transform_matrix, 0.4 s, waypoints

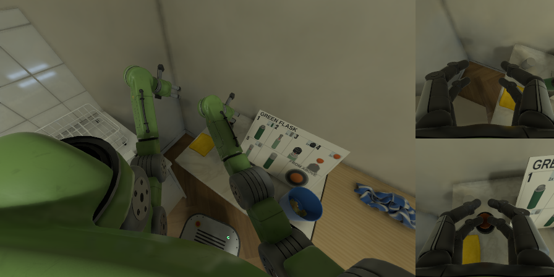R 640 93 247, 67 -26 -69, -37 -93 -1, 11, tips 19 -13 147, 18 13 146, -18 12 145, -18 -11 145. L 600 412 334, 71 5 -71, 7 -100 0, 56, tips 19 36 147, 18 -36 147, -18 -36 146, -18 36 147. Base. Camera 97 27 781, 54 20 -82, 35 -94 0
right matrix: 0.644 -0.368 0.671 0.640 -0.259 -0.930 -0.261 0.093 0.720 -0.006 -0.694 0.247; gripper: 0.011; thumb: 0.019 -0.013 0.147; index: 0.018 0.013 0.146; middle: -0.018 0.012 0.145; ring: -0.018 -0.011 0.145
left matrix: 0.704 0.074 0.706 0.600 0.054 -0.997 0.050 0.412 0.708 0.003 -0.707 0.334; gripper: 0.056; thumb: 0.019 0.036 0.147; index: 0.018 -0.036 0.147; middle: -0.018 -0.036 0.146; ring: -0.018 0.036 0.147
base: 0.000 0.000 0.000

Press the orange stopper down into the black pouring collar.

right matrix: 0.656 -0.369 0.658 0.639 -0.257 -0.930 -0.264 0.092 0.709 0.004 -0.705 0.227; thumb: 0.019 -0.014 0.147; index: 0.018 0.014 0.147; middle: -0.018 0.015 0.147; ring: -0.018 -0.016 0.147
left matrix: 0.706 0.074 0.704 0.602 0.054 -0.997 0.050 0.413 0.706 0.003 -0.708 0.332
